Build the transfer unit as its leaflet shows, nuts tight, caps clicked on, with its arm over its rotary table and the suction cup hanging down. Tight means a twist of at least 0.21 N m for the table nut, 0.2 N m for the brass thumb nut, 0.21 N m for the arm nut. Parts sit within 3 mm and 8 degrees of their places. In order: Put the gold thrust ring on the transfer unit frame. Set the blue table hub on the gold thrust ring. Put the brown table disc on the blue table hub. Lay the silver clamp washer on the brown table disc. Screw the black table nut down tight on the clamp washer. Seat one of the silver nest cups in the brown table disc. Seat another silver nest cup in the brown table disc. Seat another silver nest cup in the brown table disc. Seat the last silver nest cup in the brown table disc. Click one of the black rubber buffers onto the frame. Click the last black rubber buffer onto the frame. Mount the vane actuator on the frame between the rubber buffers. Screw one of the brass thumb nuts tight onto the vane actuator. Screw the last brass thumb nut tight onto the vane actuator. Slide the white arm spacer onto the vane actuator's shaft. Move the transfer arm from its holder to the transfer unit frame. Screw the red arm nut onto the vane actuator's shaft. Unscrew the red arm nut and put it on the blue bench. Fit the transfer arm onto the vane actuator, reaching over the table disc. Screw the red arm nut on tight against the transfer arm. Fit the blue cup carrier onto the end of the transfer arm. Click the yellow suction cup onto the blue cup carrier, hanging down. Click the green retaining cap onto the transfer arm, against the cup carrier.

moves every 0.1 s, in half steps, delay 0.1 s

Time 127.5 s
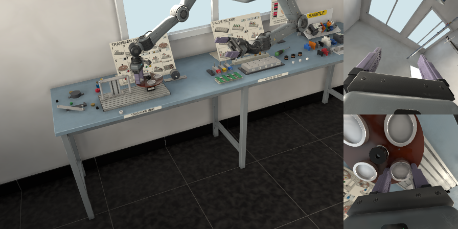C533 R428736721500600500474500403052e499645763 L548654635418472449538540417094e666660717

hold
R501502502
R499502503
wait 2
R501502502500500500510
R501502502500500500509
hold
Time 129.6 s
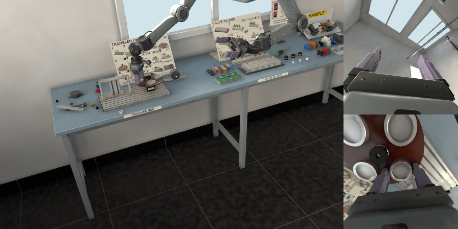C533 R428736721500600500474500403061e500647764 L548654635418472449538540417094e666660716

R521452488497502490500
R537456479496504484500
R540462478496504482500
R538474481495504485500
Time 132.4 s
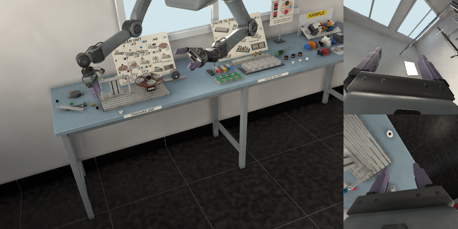C533 R371722658515599499494500400061e426650721 L498654608433472431557540429094e593660716

B512493506
hold
hold
hold
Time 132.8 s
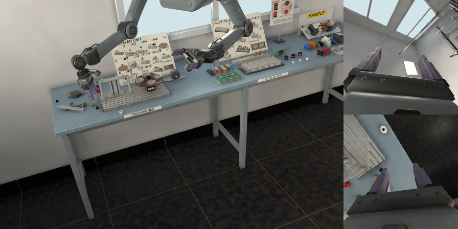C533 R370722656515599499496500400061e423650719 L497654607434472430558540429094e590660715

hold
hold
hold
R490534530500496504469
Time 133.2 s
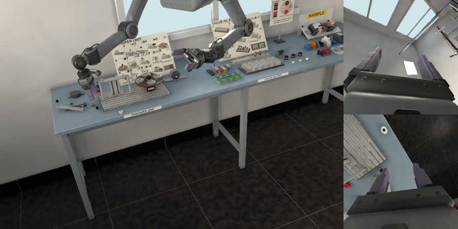C533 R369722656515599499496500400061e423650719 L497654607434472430558540429094e590660715

R480566559501492511500
R479578575502490513500
R478570569501490511500
R478566567499490512500
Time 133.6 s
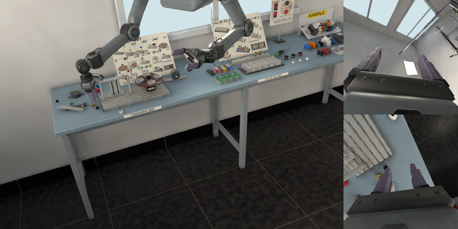C533 R365737670507600501502501400033e424657728 L497654607434472430558540429094e590660715

R480564568499490512500
R486554561499492507500
R488538544498494505500
R492522524
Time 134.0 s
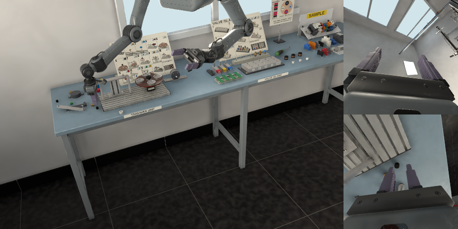C533 R361749682501600500509500400030e426662736 L496654607434472430558540429094e590660715

R497512513499498503500
hold
hold
hold
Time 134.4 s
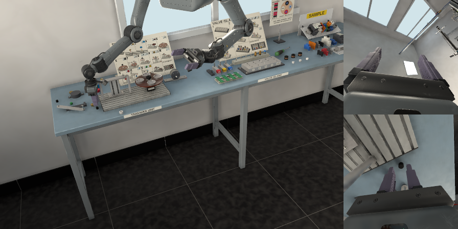C533 R361750684500600500510500400030e427663737 L496654607434472430558540429094e590660715

R499516498
R499532498
R499534498
R497530499
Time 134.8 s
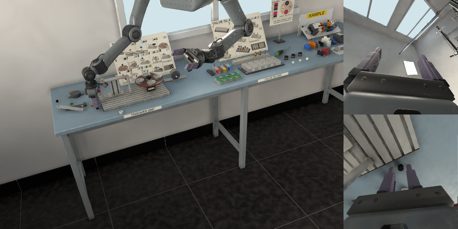C533 R361756684500600500509500400030e424661734 L496654607434472430558540429094e590660715

R498522501
R500512500
hold
hold
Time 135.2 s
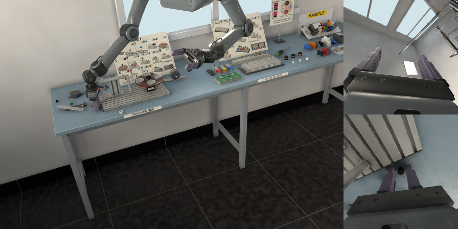C533 R361759684500600500509500400030e422659733 L496654607434472430558540429094e590660715

R500500500500500500470
hold
hold
hold
hold
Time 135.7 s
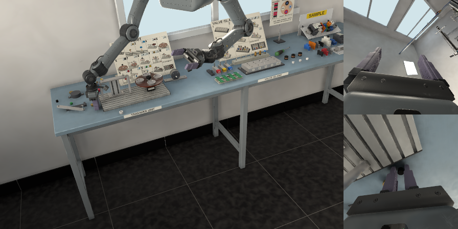C533 R361759684500600500509500400015e422659733 L496654607434472430558540429094e590660715

hold
hold
hold
R499476498
R499454498
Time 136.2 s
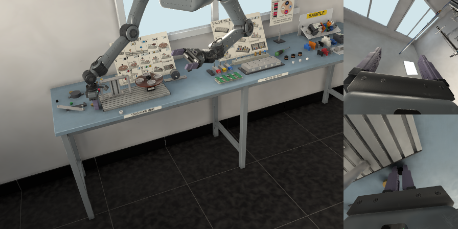C533 R360757684500600500509500400013e423660734 L496654607434472430558540429094e590660715

R500446500
R501446502
R510440502499498498500
R522438505496498497500
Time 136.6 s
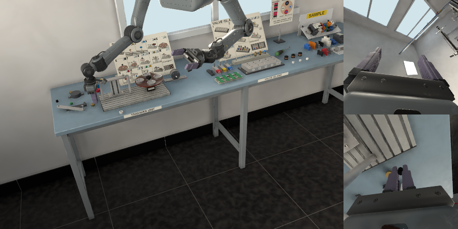C533 R361744684500600499510499400013e429664738 L496654607434472430558540429094e590660715

R543434510494496496500
R562434516491496496500
R572442531494498496500
R574450546496498500500
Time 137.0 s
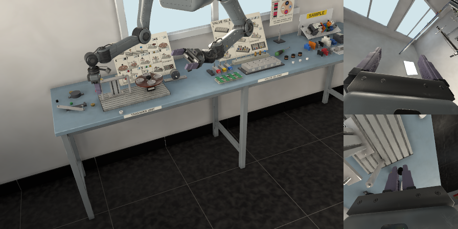C533 R373730688502600493512493401013e441671748 L496654607434472430558540429094e590660715

R573458557
R572464565498502501500
R571466565
R572468565503502501500
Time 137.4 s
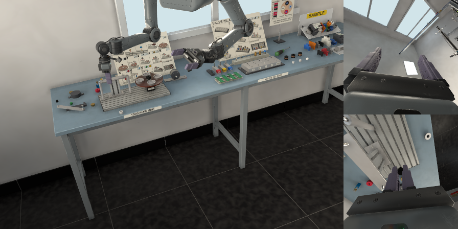C533 R389721701500600491512491401013e455674765 L496654607434472430558540429094e590660715

R575470565505502502500
R579476564509502500500
R576492554511502499500
R566506543511502499500
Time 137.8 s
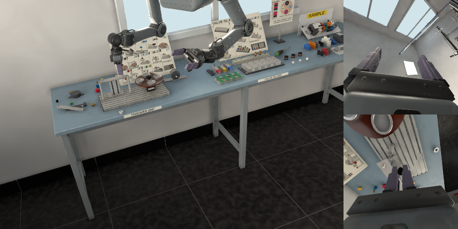C533 R405716714499600497510497401013e461672785 L496654607434472430558540429094e590660715

R539514525
R513514507
R500510500501500497500
hold
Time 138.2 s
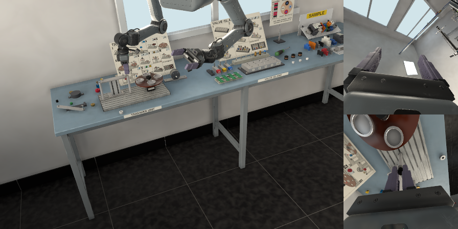C533 R410719717500600500510500400013e463671790 L496654607434472430558540429094e590660715

hold
hold
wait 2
R502506499
R502512499
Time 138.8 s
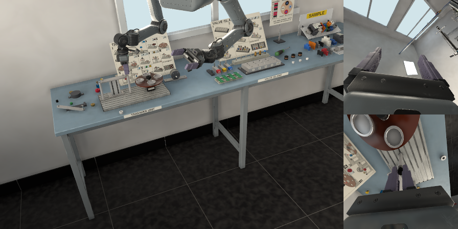C533 R410719717500600500510500400013e463671789 L496654607434472430558540429094e590660715

R503514501
R500512500
R500508500
hold
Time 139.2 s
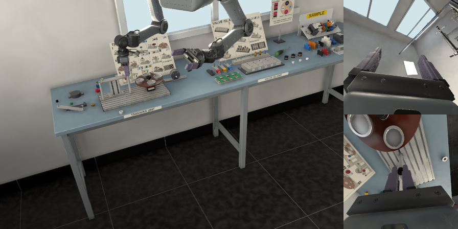C533 R411722717500600500510500400014e464671789 L496654607434472430558540429094e590660715

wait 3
R503500501
hold
hold
R502502499500500500500
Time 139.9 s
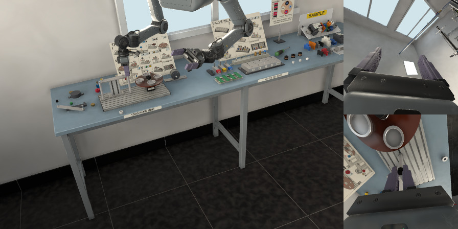C533 R411722717500600500510500400015e464671789 L496654607434472430558540429094e590660715

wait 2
R503504501500500500500
R503508501
R503514501
R503516501
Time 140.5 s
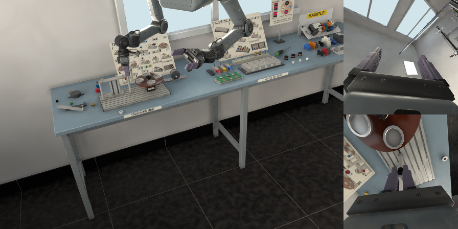C533 R411722717500600500510500400015e464671790 L496654607434472430558540429094e590660715

R503518501
R503520501
hold
hold
hold
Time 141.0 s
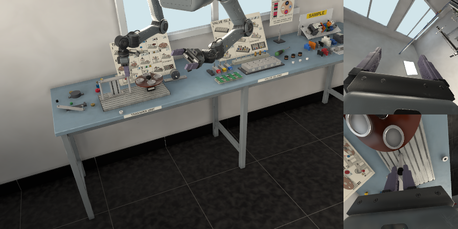C533 R410722717500600500510500400015e464671789 L496654607434472430558540429094e590660715

R503506501
R504496500
R504494500
hold
hold
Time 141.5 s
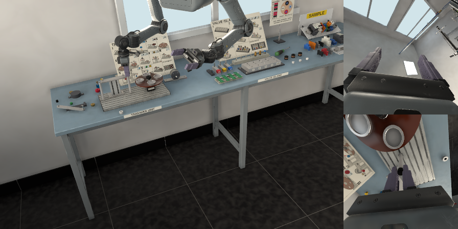C533 R410722717499600500510500400015e464671790 L496654607434472430558540429094e590660715

R503496501
R503498501499500498510
R503500501500500500508
hold
hold
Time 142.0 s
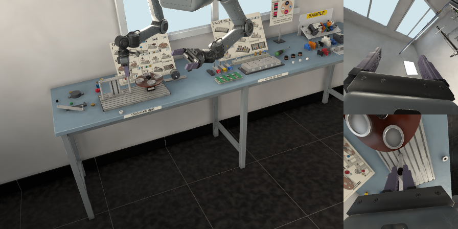C533 R410722717499600500510500400015e464671790 L496654607434472430558540429094e590660715

hold
hold
hold
hold
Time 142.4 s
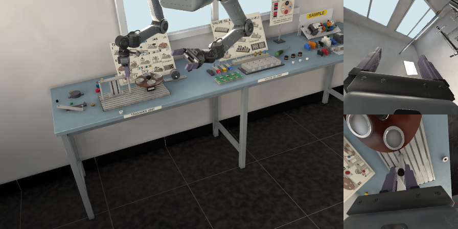C533 R411722718499600500510500400023e464671790 L496654607434472430558540429094e590660715

hold
R497476499
R489458501
R460468504504500504500
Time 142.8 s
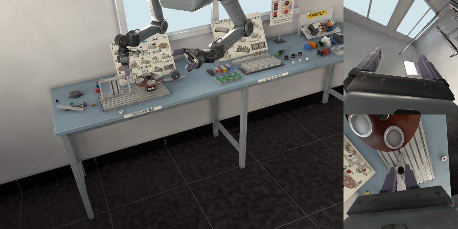C533 R410718718499600500510500400023e462671790 L496654607434472430558540429094e590660715

R431492510508500507507
R410504516509500509500
R402510520510500511500
R398510524510500511500
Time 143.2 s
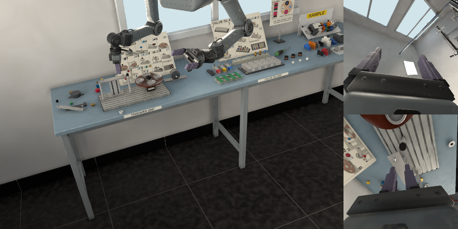C533 R392717721493600506510507401023e452672787 L496654607434472430558540429094e590660715

R398510528511500508500
R399508530511500508500
R400506532509502509500
R402504536508502507500
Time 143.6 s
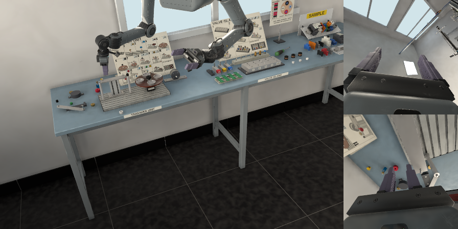C533 R369719727487598514508515402030e441672782 L496654607434472430558540429094e590660715

R404502537509502504500
R405498538509504504500
R404494541506504504500
R407488542504504503500
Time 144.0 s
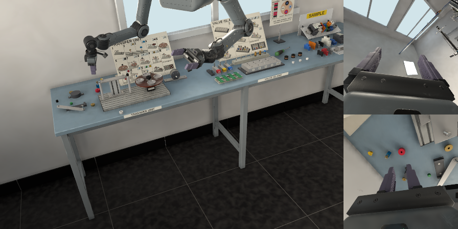C533 R348719736485597520505521402030e429669778 L496654607434472430558540429094e590660715

R410484543504504503500
R410478545502504504500
R411472546499506503500
R415468545498506501500
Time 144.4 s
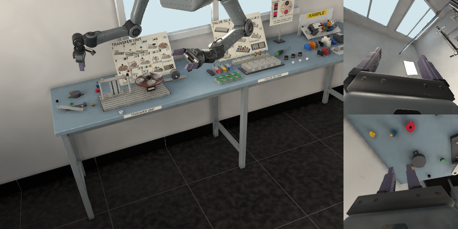C533 R328715746484596522501522403030e418665773 L496654607434472430558540429094e590660715

R419464543498504501500
R435470535496504502500
R455478527
R474486515
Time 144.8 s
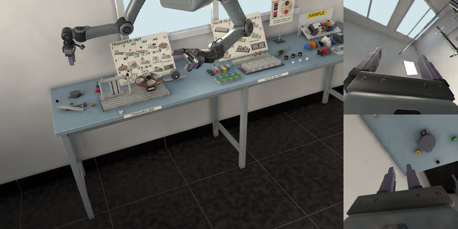C533 R314708753484597520498520402030e408660771 L496654607434472430558540429094e590660715

R486492507498500501500
R495498503
hold
hold
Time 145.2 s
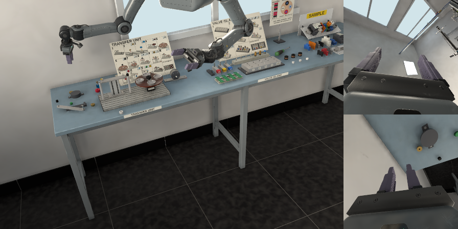C533 R312707754484597519498519402030e407659770 L496654607434472430558540429094e590660715

hold
B500500501
B500496510
B501489527
R498498501 B502482545
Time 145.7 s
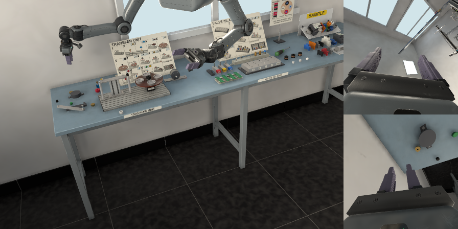C533 R310708748483597519502519402030e404659768 L500654608437472428561540432094e589660720

B503477556
B503475560
B502476556
B502481546
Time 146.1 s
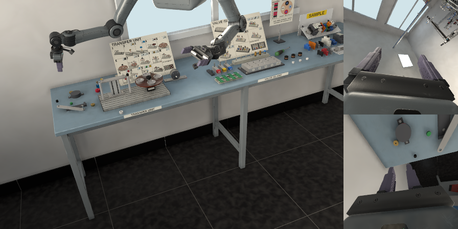C533 R302707719480597516519520404030e391659754 L513654613450472418572540443094e582660739

B501488530
B501495512
hold
hold
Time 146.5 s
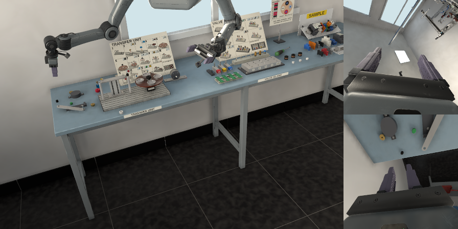C533 R300707709480597515524520405030e388659750 L517654615455472415575540447094e578660745

hold
hold
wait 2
R500508500e500508500 L500508500e500508500
R500520500e500520500 L500520500e500520500
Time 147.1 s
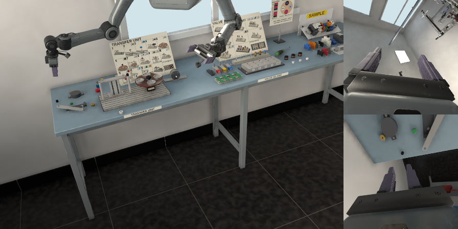C533 R300707709479597515524519405030e388660750 L517654615455472415575540447094e578661744

R500532500e500532500 L500530500e500532500
R500540500e500538500 L500540500e500538500
R500550500e502540499 L500550500e500542500
R500550500e502542499 L500550500e500542500
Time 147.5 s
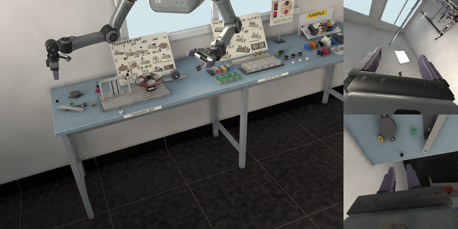C533 R300715709480597515524519405030e388667750 L517662615455472415575540447094e578669744

R500544500e500542500 L500544500e500542500
R500538500e500542500 L500540500e500542500
R500538500e500542500 L500540500e500542500
R500544500e500542500 L500544500e500542500
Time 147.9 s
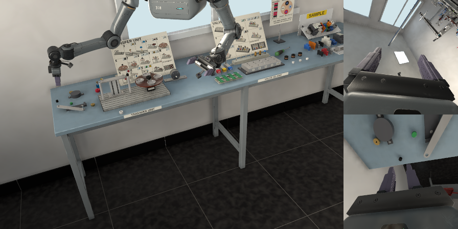C533 R300725709479597515524519405030e388677749 L517672615455472415575540447094e578678744

R500544500e500542500 L500542500e500542500
R500542500e500542500 L500540500e500542500
R500540500e500542500 L500538500e500542500
R500540500e500542500 L500540500e500542500
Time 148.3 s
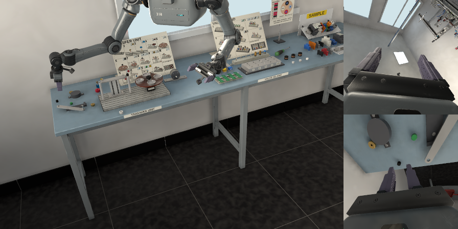C533 R300735709479597515524519405030e388686749 L517681615455472415575540447094e578687744

R500542500e500542500 L500544500e500542500
R500540500e500540500 L500542500e500540500
R500538500e500540500 L500538500e500540500
R500532500e498540501 L500532500e501540502
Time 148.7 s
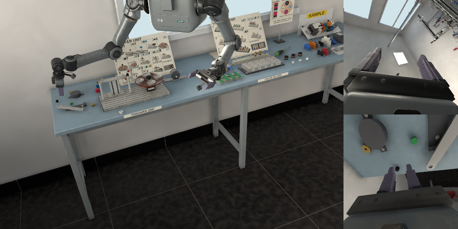C533 R300744709479597515524519405030e388695749 L517690615455472415575540447094e578696744

R500522500e498534501 L500522500e501534502
R500510500e498518501 L500510500e501518502
hold
hold
